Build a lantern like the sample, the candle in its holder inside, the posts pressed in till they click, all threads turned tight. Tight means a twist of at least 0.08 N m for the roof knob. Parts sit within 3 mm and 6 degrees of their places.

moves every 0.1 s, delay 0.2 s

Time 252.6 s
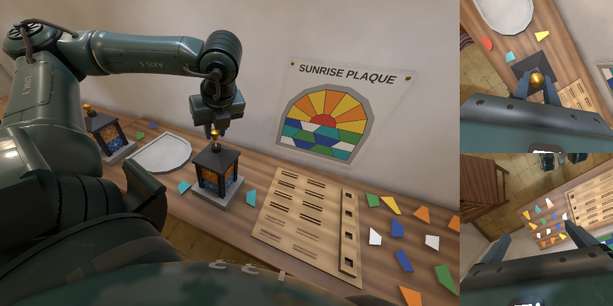C542 R615535249500600500422500562110e606489175 L492573344487593533594500535027e424522333 E539542

L500502500
L500501500
hold
hold
hold
hold
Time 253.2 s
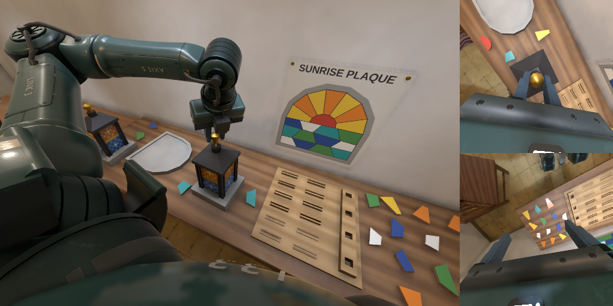C542 R615535249500600500422500562110e606489175 L492574345487594533594500535027e424522333 E539542

L501502501
L502505502
L501507501
L500506500
L500506500
L500506500
hold
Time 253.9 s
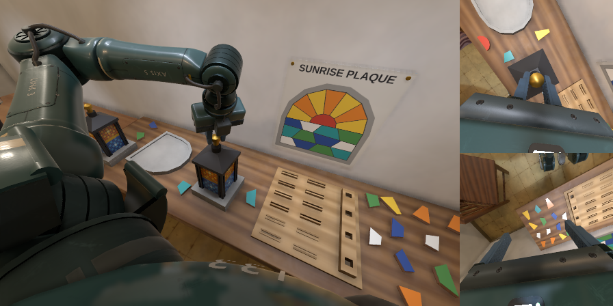C542 R615535249500600500422500562110e606489175 L492577345487594533594500535027e424523334 E539542

hold
hold
L500500500500500500500
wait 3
L500500500500500500510
hold
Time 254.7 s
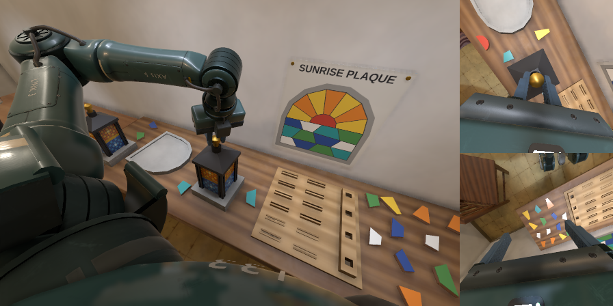C542 R615535249500600500422500562110e606489175 L492578345488593533594500535027e424523334 E539542

hold
hold
L500501500498500499500
L500502500492500497500
L500503500486500495500
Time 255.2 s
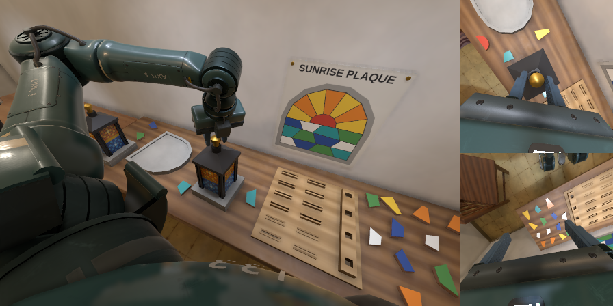C542 R615535249500600500422500562110e606489175 L492578345488594532594500535037e424524334 E539542

L501502499484500494500
L501500499485500494500
L500499499485500495500
L500499499487500495500
L500500500493500497500
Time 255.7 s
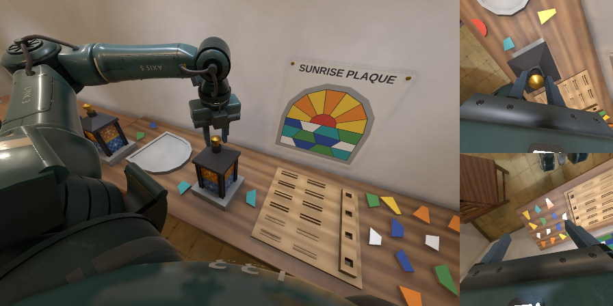C542 R615535249500600500422500562110e606489175 L492578345498600506594500535037e419527332 E539542

hold
hold
hold
L500500500500499500484
hold
hold
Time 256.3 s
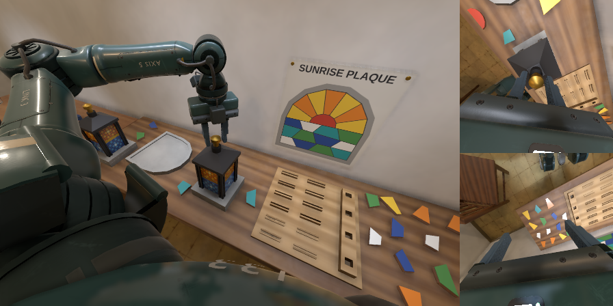C542 R615535249500600500422500562110e606489175 L492578345500600500594500535036e418528331 E539542

hold
hold
hold
L500501500
L500501500500503500500
L500501500500522500500
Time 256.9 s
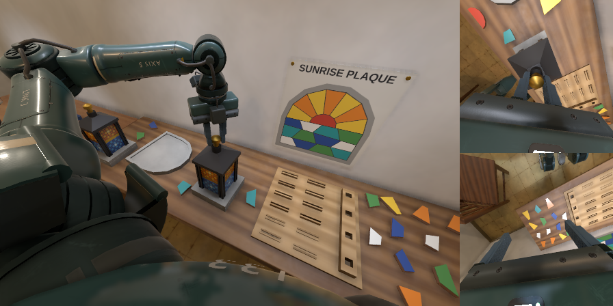C542 R615535249500600500422500562110e606489175 L492578345500600500593500536027e418528331 E539542

L500501500500542500500
L500501500500552500500e500500500
L500501500501554500500
L500501500501554500500
L500501500500554500500
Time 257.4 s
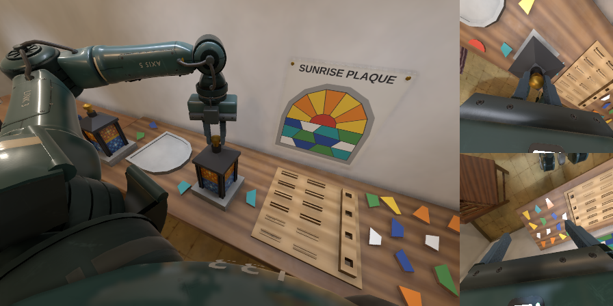C542 R615535249500600500422500562110e606489175 L492578345500600500594500467027e418529331 E539542

L500501500500554500500e501499500
L500501500500554500500
L500501500501554500500
L500501500501554500500
L500501500501554500500e501500500
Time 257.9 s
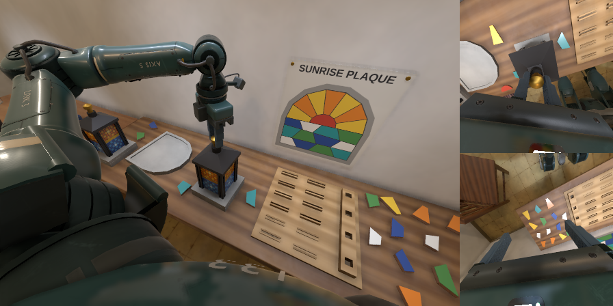C542 R615535249500600500422500562110e606489175 L492578344500600500524500403027e418529331 E539542

L500501500501554500500
L500501500501554500500
L500501500501554500500
L500501501501554500500e501499500
L500501501500554500500
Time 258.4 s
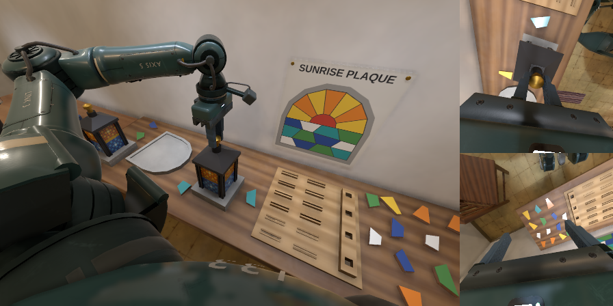C542 R615535249500600500422500562110e606489175 L492578344500600500439500421027e418530332 E539542

L500501500500554500500
L500501500501554500500
L500501500500554500500
L500501500500554500500e501499500
L500501500500553500500
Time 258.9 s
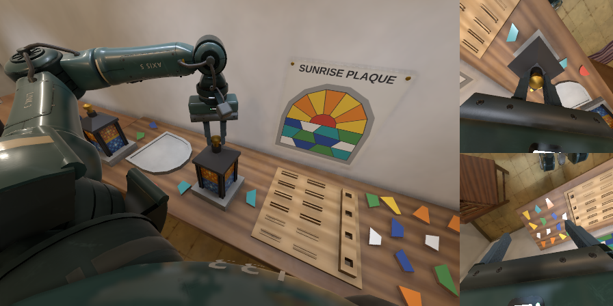C542 R615535249500600500422500562110e606489175 L492578344500600500400500508027e418530332 E539542

L500501500500554500500
L500501500500554500500
L500501500500550500500e501499500
L500501500500532500500
hold
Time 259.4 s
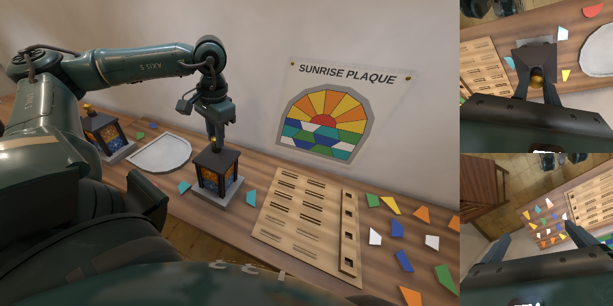C542 R615535249500600500422500562110e606489175 L492579344500600500459500591027e418530332 E539542

L500500500500502500500
hold
L501500500500500500510
hold
hold
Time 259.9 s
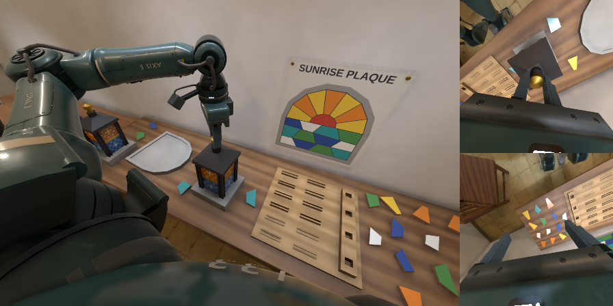C542 R615535249500600500422500562110e606489175 L492579344500600500469500595028e418530332 E539542

hold
L500500500500496500500
L500500500500478500500
L500500500500458500500
L499500500500448500500
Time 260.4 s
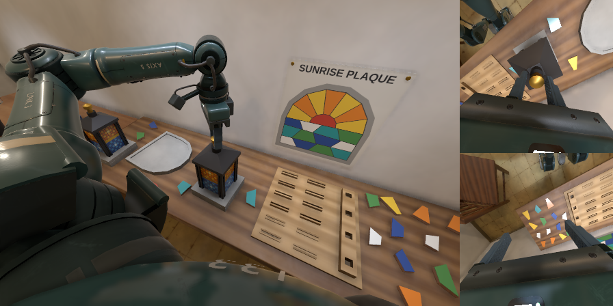C542 R615535249500600500422500562110e606489175 L492579344500600500457500590037e418530332 E539542

L499501500500446500500e499498499
L500500500500446500500
L501500500500446500500
L500500500500446500500
L500500500500447500500
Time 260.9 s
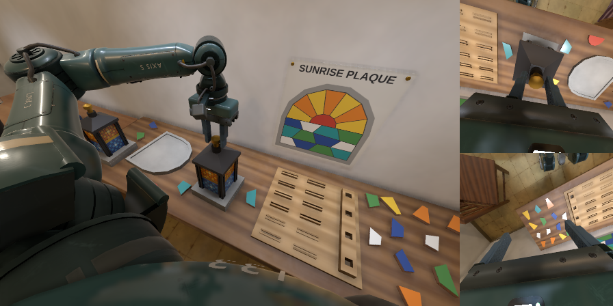C542 R615535249500600500422500562110e606489175 L492579344500600500401500515037e418530332 E539542

L500500500500446499500e500498499
L500500500500446499500
L500500500500446500500
L500500500500447500500
L500500500500446500500e499496499
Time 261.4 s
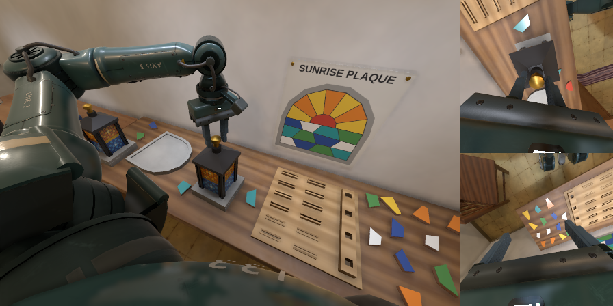C542 R615535249500600500422500562110e606489175 L492579344500600500433500426037e418530332 E539542

L500500500500446500500
L500500500500446500500
L500500500500446500500
L500500500500447500500
L500500500500447500500
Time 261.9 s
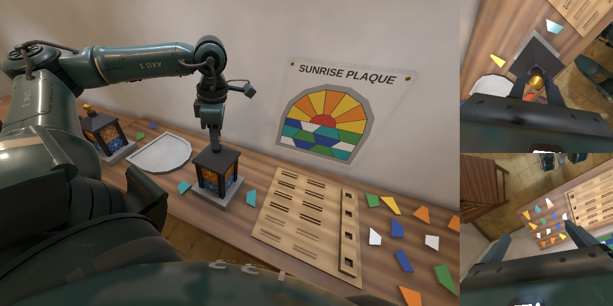C542 R615535249500600500422500562110e606489175 L492579344500600500516500401037e418529332 E539542

L500500500500446500500e499497499
L500500500500446500500
L500500500500446500500
L500500500500446500500
L500500500500446500500
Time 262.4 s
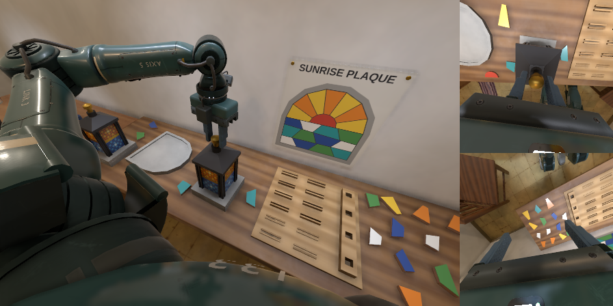C542 R615535249500600500422500562110e606489175 L492578344500600500591500459037e418528331 E539542

L500500500500450500500e498497499
L500500500500468500500
hold
hold
L500500500500500500484
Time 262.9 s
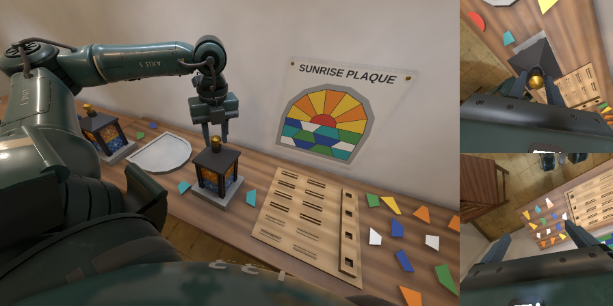C542 R615535249500600500422500562110e606489175 L492579344500600500594500535037e418528331 E539542

hold
hold
hold
hold
hold
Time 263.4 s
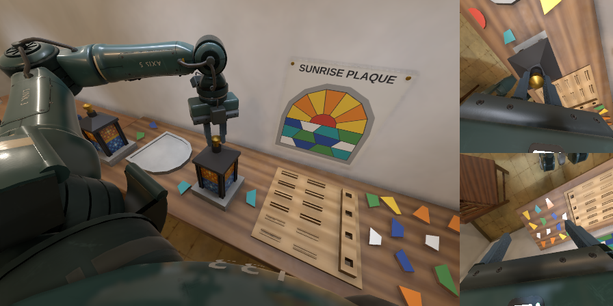C542 R615535249500600500422500562110e606489175 L492579344500600500593500536027e418528331 E539542

L500501500
L500501500500504500500
L500501500500522500500
L500501500500542500500
L500501500500552500500
L500501500500554500500e500500500
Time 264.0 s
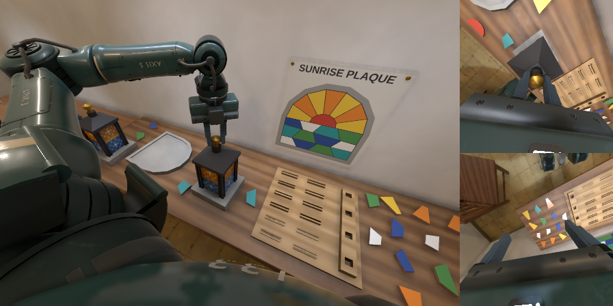C542 R615535249500600500422500562110e606489175 L492579344500600500600500495027e418528331 E539542

L500501500500554500500
L500501500500554500500
L500501500500554500500
L500501500500554500500e501500500
L500501500500554500500
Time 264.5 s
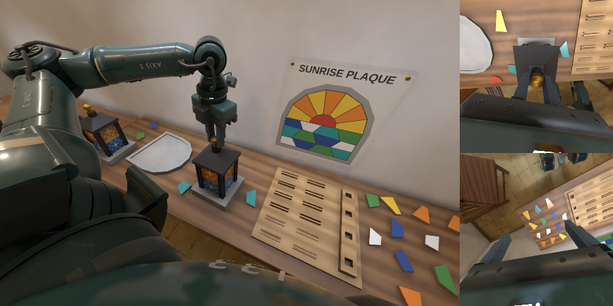C542 R615535249500600500422500562110e606489175 L492579344500600500559500419027e418529332 E539542

L500501500500553500500
L500501500500554500500
L500501500500554500500e500500500
L500501500500554500500
L500501500500554500500
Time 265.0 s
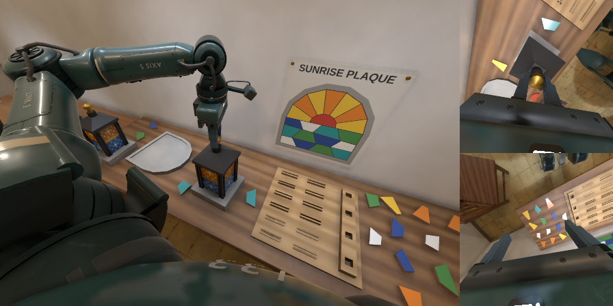C542 R615535249500600500421500562110e606489175 L492579345500600500455500411027e418530332 E539542

L500501500500554500500e501499500
L500501500500554500500
L500501500500554500500
L500501500500554500500
L500501500500554500500
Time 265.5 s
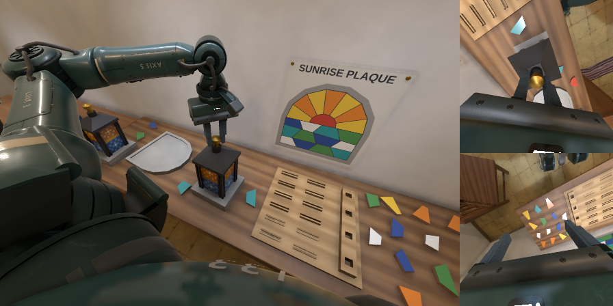C542 R615535249500600500422500562110e606489175 L492579345500600500402500479027e418530332 E539542

L500501500500554500500e498498499
L500501500500554500500
L500501500500554500500
L500500500500553500500
L500500500500550500500
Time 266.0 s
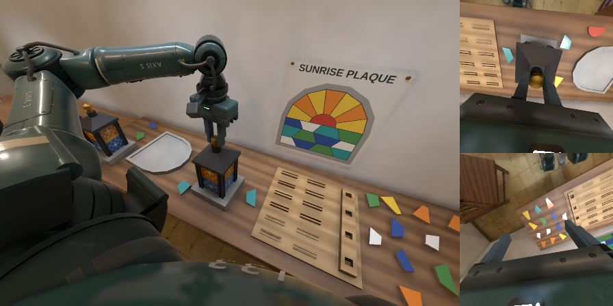C542 R615535249500600500422500562110e606489175 L492579345500600500436500577027e418530332 E539542

L500500500500532500500
hold
L500500500500502500500
hold
hold
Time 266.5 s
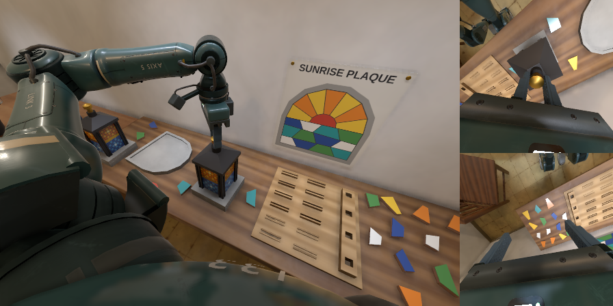C542 R615535249500600500422500562110e606489175 L492579344500600500470500595027e418531332 E539542

L500500500500500500510
hold
hold
hold
L500500500500496500500
L500500500500478500500
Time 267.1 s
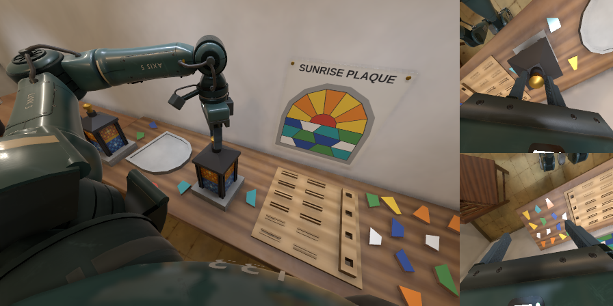C542 R615535249500600500422500562110e606489175 L492579344500600500470500595037e418531332 E539542

L500500500500458500500e498497499
L500500500500448500500
L500500500500446500500
L500501500500446500500
L500500500500446499500
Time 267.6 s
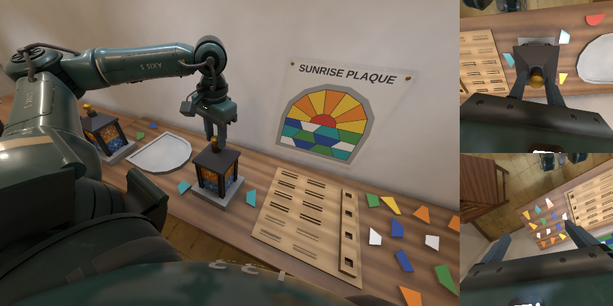C542 R615535249500600500422500562110e606489175 L492579344500600500415500553037e418530332 E539542

L500500500500446499500e500498499
L500500500500446500500
L500500500500446500500
L500500500500447500500
L500500500500446500500e499496499
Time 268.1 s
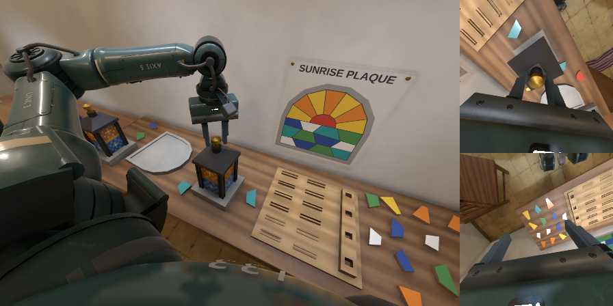C542 R615535249500600500422500562110e606489175 L492579344500600500409500457037e418530332 E539542

L500500500500446500500
L500500500500446500500
L500500500500446500500
L500500500500446500500
L500500500500446500500
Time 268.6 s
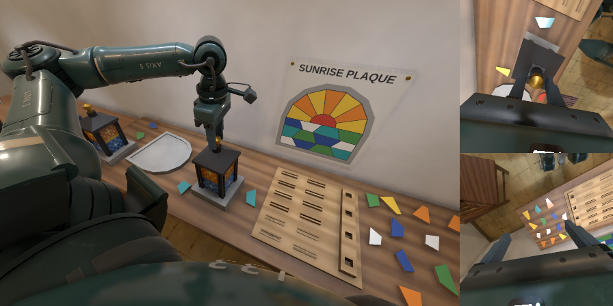C542 R615535249500600500422500562110e606489175 L492579345500600500496500400037e418529331 E539542

L500500500500446500500e498497499
L500500500500446499500
L500500500500447500500
L500500500500447500500
L500500500500446500500
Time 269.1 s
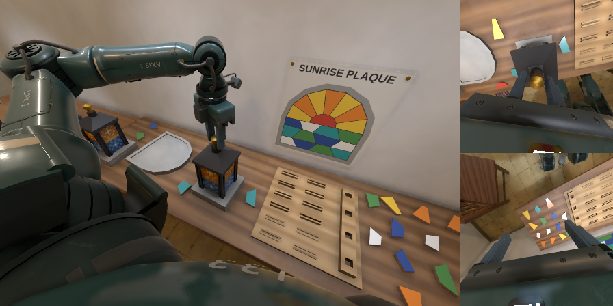C542 R615535249500600500422500562110e606489175 L492579345500600500575500434037e418529331 E539542

L500500500500446500500e499496499
L500500500500446500500
L501499500500450500500
L500500500500468500500
hold
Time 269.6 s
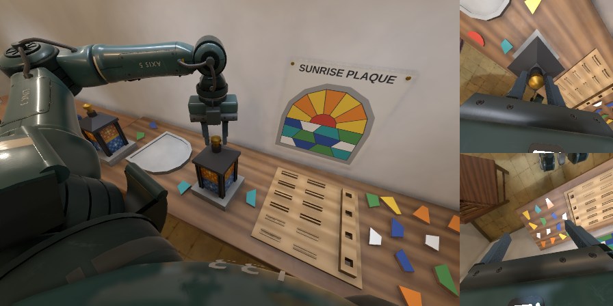C542 R615535249500600500422500562110e606489175 L492579344500600500595500531037e418528331 E539542

L500500500500498500500
L500500500500500500484
hold
hold
hold
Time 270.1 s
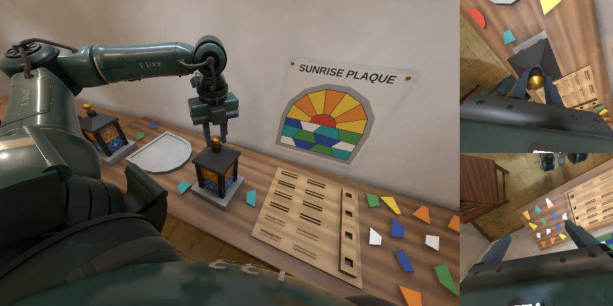C542 R615535249500600500422500562110e606489175 L492579345500600500594500535027e418528331 E539542

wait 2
L500501500
L500501500500504500500
L500501500500522500500
L500501500500542500500
L500501500500552500500
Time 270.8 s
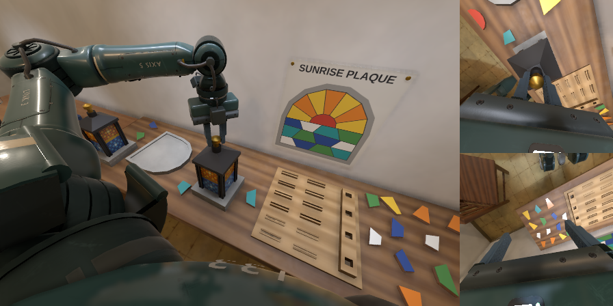C542 R615535249500600500422500562110e606489175 L492579345500600500595500530027e418528331 E539542

L500501500500554500500e501499500
L500501500500554500500
L500501500500554500500
L500501500500553500500
L500501500500553500500e501499500
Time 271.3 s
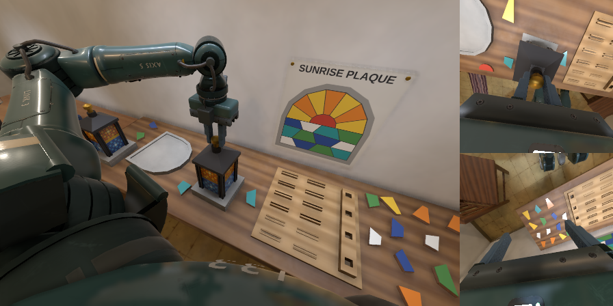C542 R615535249500600500422500562110e606489175 L492579345500600500580500439027e418529331 E539542

L500501500500554500500
L500501500500554500500
L500501500500554500500
L500501500500554500500
L500501500501554500500e501500500
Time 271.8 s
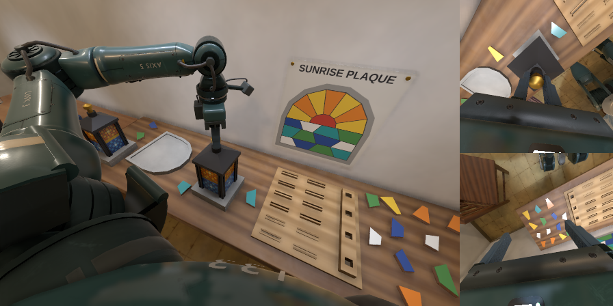C542 R615535249500600500422500562110e606489175 L492579344500600500483500401027e418530332 E539542

L500501500501554500500
L500501500500554500500
L500501501500554500500e500500500
L500501501501554500500
L500501500501554500500
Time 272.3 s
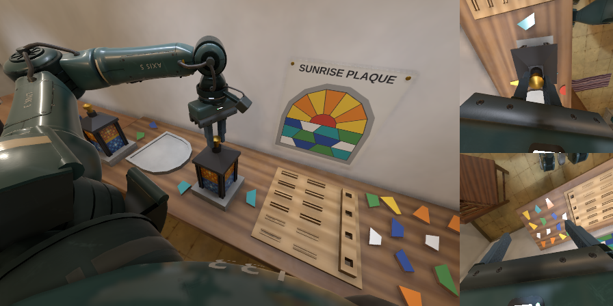C542 R615535249500600500422500562110e606489175 L492579344500600500413500451027e418530332 E539542

L500501500500554500500
L500501501500554500500e501499500
L500501500500554500500
L500501500500554500500
L500501500500554500500
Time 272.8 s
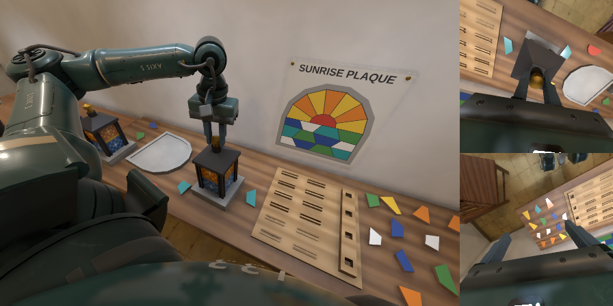C542 R615535249500600500422500562110e606489175 L492579345500600500416500555027e418530332 E539542

L500501500500550500500
L500501500500532500500e501499500
hold
L501500500500502500500
hold
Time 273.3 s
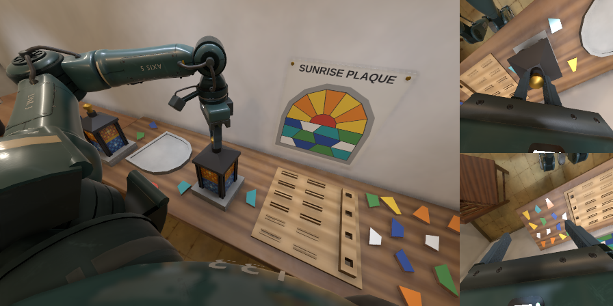C542 R615535249500600500422500562110e606489175 L492579344500600500470500595027e418530332 E539542

L500500500500500500510
hold
hold
hold
L500500500500496500500
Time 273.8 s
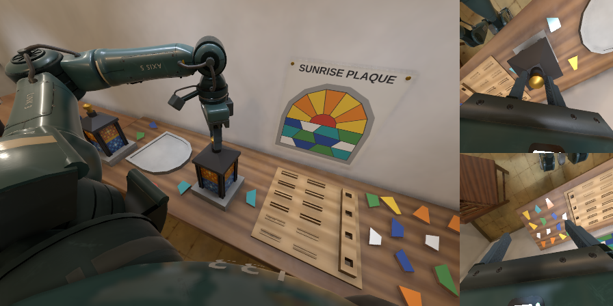C542 R615535249500600500422500562110e606489175 L492579344500600500470500595037e418530332 E539542

L500500500500478500500
L500500500500458500500
L500500500500448500500
L500500500500446500500e499496499
L500500500500446500500
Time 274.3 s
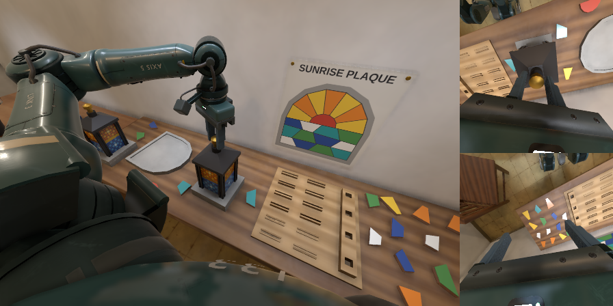C542 R615535249500600500422500562110e606489175 L492579344500600500427500568037e418531332 E539542

L501500500500446500500
L500501500500446500500
L500500500500446499500
L500500500500446499500
L500500500500447500500e501497500
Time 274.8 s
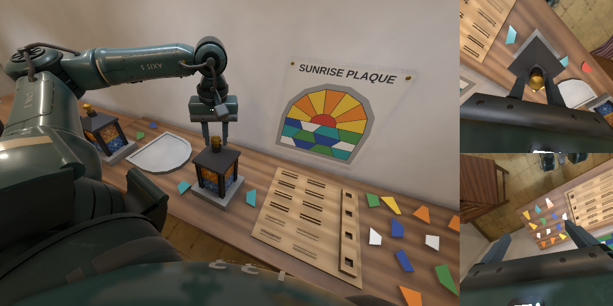C542 R615535249500600500422500562110e606489175 L492579344500600500406500467037e418530332 E539542

L500500500500446500500
L500500500500446500500
L499501500500446500500
L500500501500446500500e499496499
L500500500500446500500
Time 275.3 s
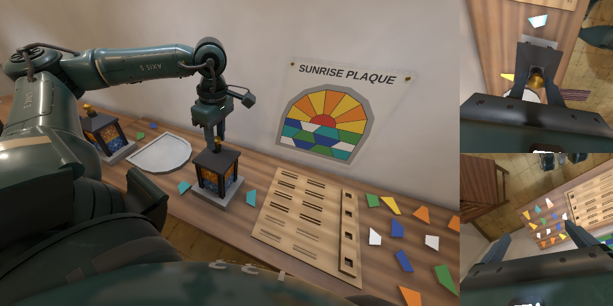C542 R615535249500600500422500562110e606489175 L492579344500600500467500406037e418530332 E539542

L500499500500446500500
L500500500500446500500
L500500500500447500500
L500500500500447500500
L500500500500446500500e498497499
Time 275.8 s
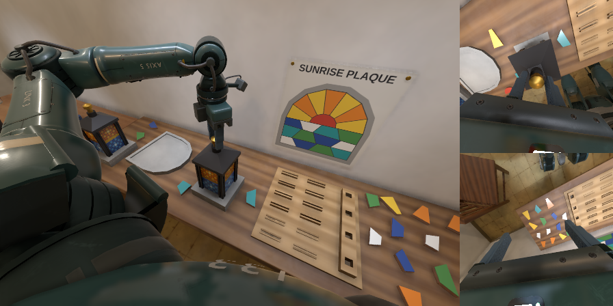C542 R615535249500600500422500562110e606489175 L492579345500600500561500420037e418529332 E539542

L500500500500446500500
L500500500500446500500
L500500500500446500500
L500500500500449500500
L500500500500468500500
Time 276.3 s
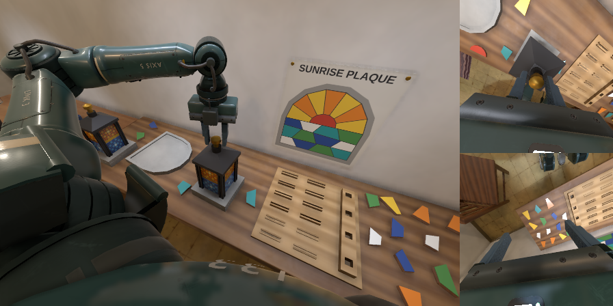C542 R615535249500600500422500562110e606489175 L492579345500600500600500508037e418529331 E539542

hold
hold
L500500500500500500484
hold
hold
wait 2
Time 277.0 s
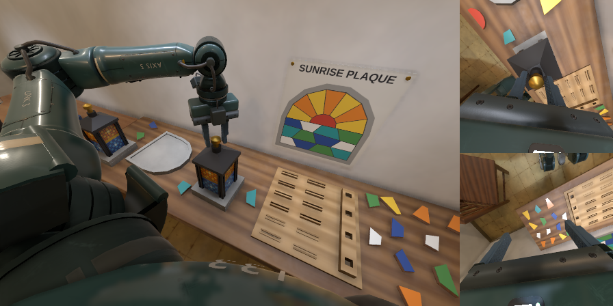C542 R615535249500600500422500562110e606489175 L492579345500600500594500535037e418529331 E539542

hold
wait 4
L500501500
L500502500500504500500e499497499
L500502500500522500500e499497499
L500502500500542500500
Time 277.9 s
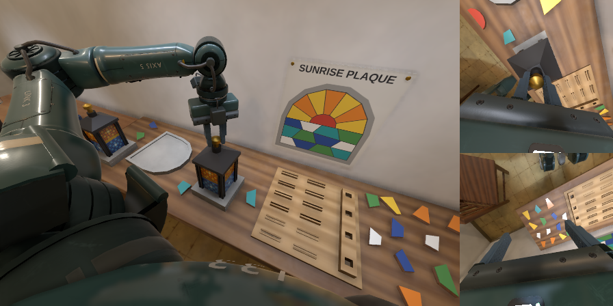C542 R615535249500600500422500562110e606489175 L492579345500600500594500535027e418528331 E539542

L500502500500552500500
L500502500500555500500
L500502500500555500500
L500502500500555500500e500500500
L500502500500555500500
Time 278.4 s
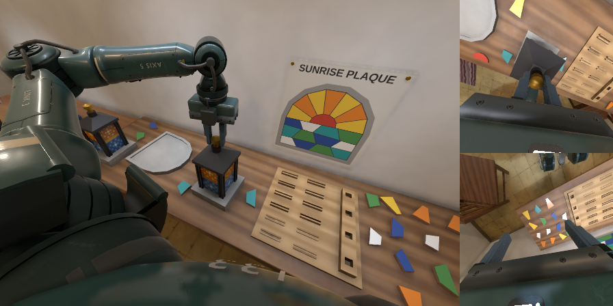C542 R615535249500600500422500562110e606489175 L492579345500600500586500448027e418529332 E539542

L500502500500555500500
L500502500500555500500
L500502500500555500500e498499499
L500502500500555500500
L500502500500555500500
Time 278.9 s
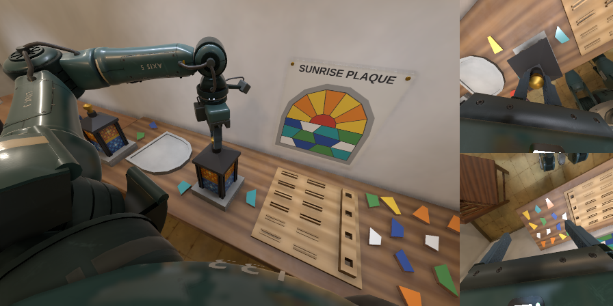C542 R615535249500600500422500562110e606489175 L492579345500600500513500401027e418529332 E539542

L500502500500555500500
L500502500500555500500
L500502500500555500500e500500500
L500502500500554500500
L500502501500554500500
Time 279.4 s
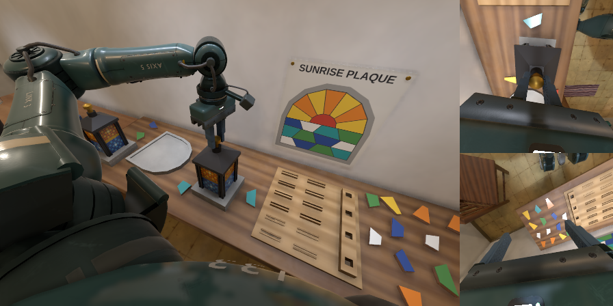C542 R615535249500600500422500562110e606489175 L492579344500600500423500436027e418530332 E539542

L500502501500555500500
L500502501500555500500e500500500
L500502501500554500500
L500502501500554500500
L500502500500552500500
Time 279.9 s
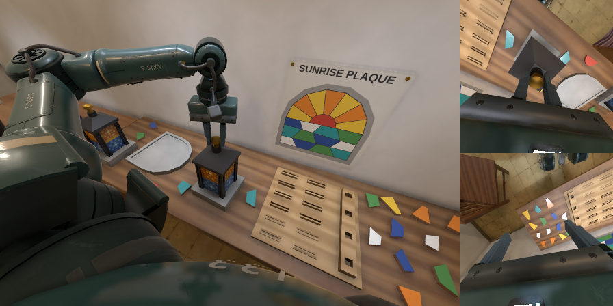C542 R615535249500600500422500562110e606489175 L492579345500600500404500529027e418530332 E539542

L500502500500540500500
L500502500500528500500
L500502500500522500500e499497499
L501502500500519500500
L501502500500512500500
